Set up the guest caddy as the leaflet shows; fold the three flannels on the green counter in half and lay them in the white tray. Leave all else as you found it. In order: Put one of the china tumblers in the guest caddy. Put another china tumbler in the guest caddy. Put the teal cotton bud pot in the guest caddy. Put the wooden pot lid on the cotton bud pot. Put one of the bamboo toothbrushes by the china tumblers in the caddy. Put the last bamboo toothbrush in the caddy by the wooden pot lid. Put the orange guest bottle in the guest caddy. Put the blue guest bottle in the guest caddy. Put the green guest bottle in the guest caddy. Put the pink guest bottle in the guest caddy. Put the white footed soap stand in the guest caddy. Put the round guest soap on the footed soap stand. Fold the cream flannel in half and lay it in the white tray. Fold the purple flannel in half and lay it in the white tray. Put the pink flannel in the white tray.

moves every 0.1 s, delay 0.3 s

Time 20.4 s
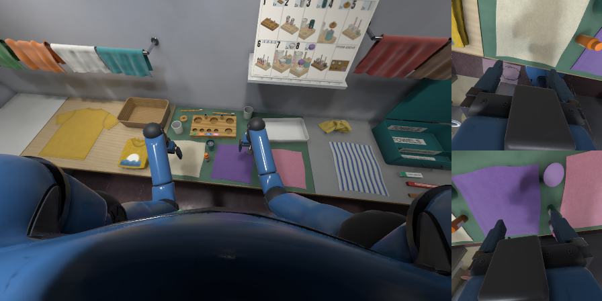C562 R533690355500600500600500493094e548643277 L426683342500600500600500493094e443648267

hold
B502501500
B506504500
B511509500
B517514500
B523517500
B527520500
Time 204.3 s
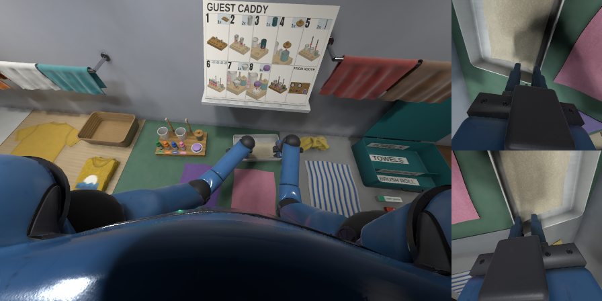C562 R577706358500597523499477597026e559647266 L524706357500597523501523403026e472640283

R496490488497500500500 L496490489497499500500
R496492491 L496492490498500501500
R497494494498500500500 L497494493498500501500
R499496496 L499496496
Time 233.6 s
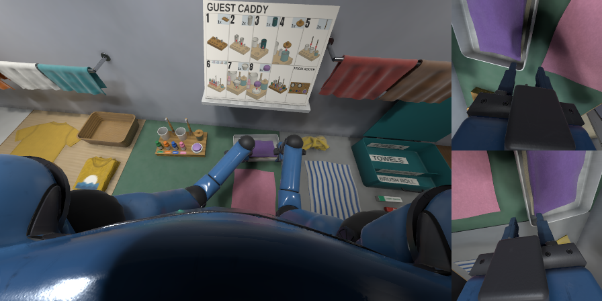C562 R575700349500599517499483599040e558648261 L522700348500599517501517401042e469643278

R499501494499500500500 L499501495
R498502489498501500500 L498502490499501500500
R497503485 L497503487498502500500
R497504480498501500500 L497504483498502500500
R496505475497502500500 L496505478497501501500
R495506470497502500500 L495506473496501501500
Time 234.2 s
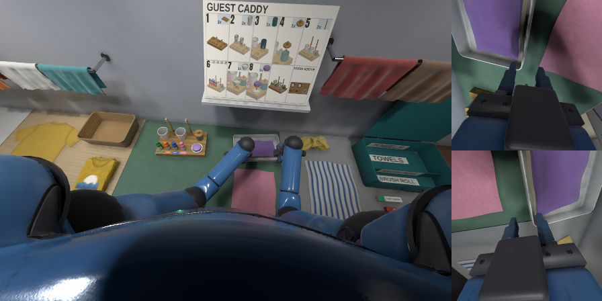C562 R574701346500599516500484599040e557648259 L522701346500599516500516401042e468643276

R494507466496502500500 L494507470496502500500
R494508461495503500500 L493508466496503500500
R493508459495503500500 L493509464495503500500
R493508460496503500500 L494509465495503500500
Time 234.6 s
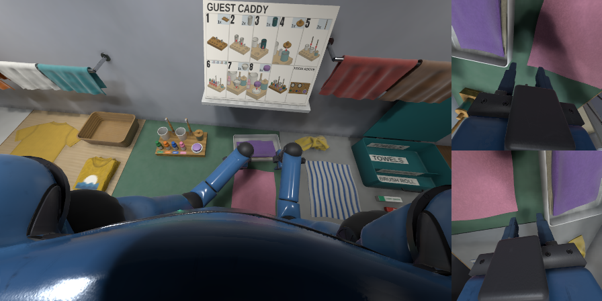C562 R572703333500599511503489599040e554649247 L520703334499599511498511401042e463646270

R494508463496502501500 L494508468496502500500
R495507469496502501500 L494507473496502500500
R495507474496502500500 L495508478497502500500
R496510480 L497510482498501500500
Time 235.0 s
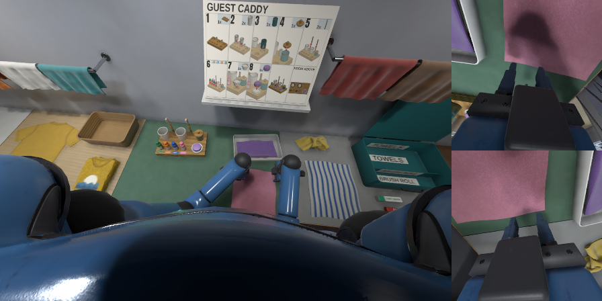C562 R569707316500600505507495600040e551649234 L517707319500600505493505400042e457648262

R498513485499501500500 L498513486498501500500
R499516490 L499516491
R499517494499500500500 L499517494
R499516496 L499515496
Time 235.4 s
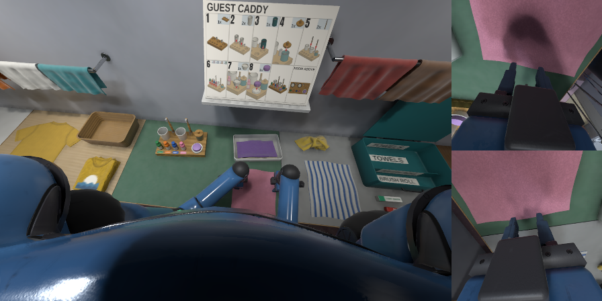C562 R568710306500600501509499600040e550648228 L515711311500600501491501400042e454649259

R500512498 L499513498
R500509498 L500510499
R500508499 L500507500
R500506500 L500505500
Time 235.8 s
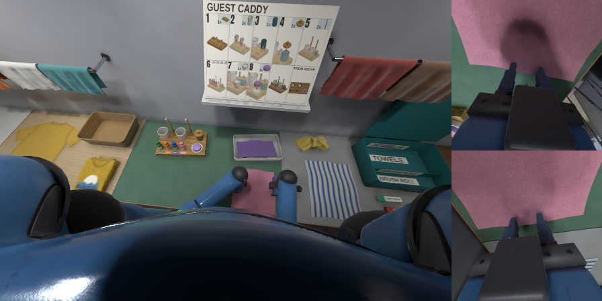C562 R567718303500600499510501600040e549647226 L515718307500600500490500400042e453649258

R500504500 L500505500
R500503500 L500503500500500500497
hold
hold
